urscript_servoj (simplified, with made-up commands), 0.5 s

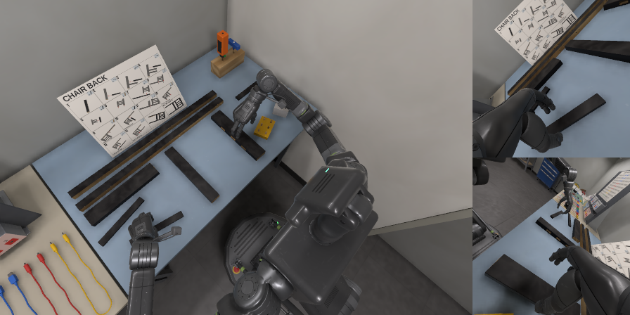R joints 63 41 -29 96 94 -100 -45, 479 -205 113, 0 1 -100, 1 100 1, 82, tips 15 -2 124, 24 95 126, 6 95 125, -10 40 66, -21 39 59. L joints 51 84 -48 126 64 -56 33, 437 325 47, 1 -1 -100, -97 24 -2, 46, tips 15 -16 124, 23 -77 125, 7 -77 125, -10 -40 66, -22 -39 59. Torso joints 201. Base. Camera 175 234 930, 25 -35 -90, -71 -70 7
right: servoj([1.0964, 0.7178, -0.5131, 1.6740, 1.6418, -1.7523, -0.7808])
right: rq_move(37)
right: set_thumb([0.015, -0.002, 0.124])
right: set_index([0.024, 0.095, 0.126])
right: set_middle([0.006, 0.095, 0.125])
right: set_ring([-0.010, 0.040, 0.066])
right: set_little([-0.021, 0.039, 0.059])
left: servoj([0.8922, 1.4650, -0.8338, 2.2045, 1.1233, -0.9743, 0.5761])
left: rq_move(134)
left: set_thumb([0.015, -0.016, 0.124])
left: set_index([0.023, -0.077, 0.125])
left: set_middle([0.007, -0.077, 0.125])
left: set_ring([-0.010, -0.040, 0.066])
left: set_little([-0.022, -0.039, 0.059])
set_torso([0.201])
set_base([0.000, 0.000, 0.0000])

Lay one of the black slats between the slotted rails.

right: set_index([0.024, 0.096, 0.126])
left: servoj([0.8313, 1.4508, -0.8723, 2.1874, 1.0350, -0.9046, 0.6061])
left: rq_move(133)
left: set_index([0.023, -0.078, 0.126])
left: set_little([-0.021, -0.039, 0.059])
